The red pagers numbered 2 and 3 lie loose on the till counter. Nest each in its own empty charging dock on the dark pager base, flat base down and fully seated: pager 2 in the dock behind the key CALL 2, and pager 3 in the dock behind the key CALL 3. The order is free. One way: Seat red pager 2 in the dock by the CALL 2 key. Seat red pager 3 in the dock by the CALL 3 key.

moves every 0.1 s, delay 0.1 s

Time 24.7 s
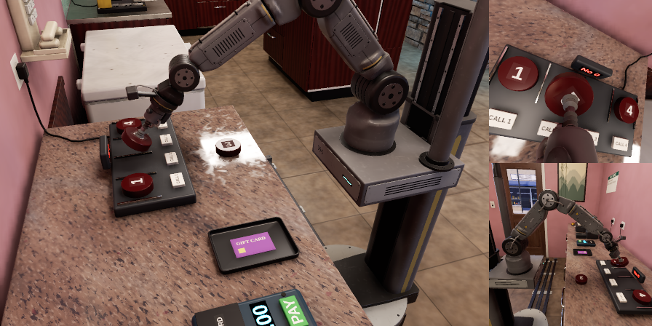C534 R437630463438577485433459562000e541548488

hold
R500501500500500499500
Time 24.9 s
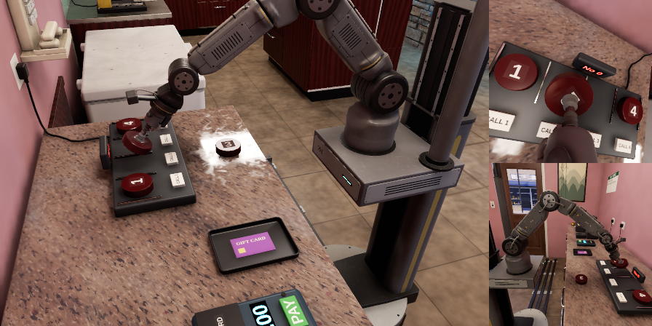C534 R437632464441579485432461562000e540549487

hold
hold
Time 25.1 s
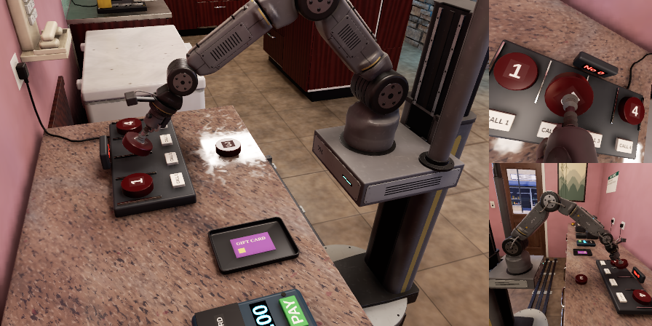C534 R437632464441580486432461562000e540549487

R497505499501500493500
R493509499503500486500
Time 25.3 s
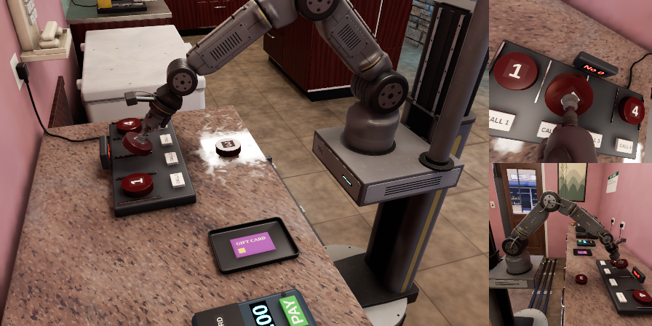C534 R437632464441580486432461562000e540549487

R491512499504500483500
R493512498504500482500
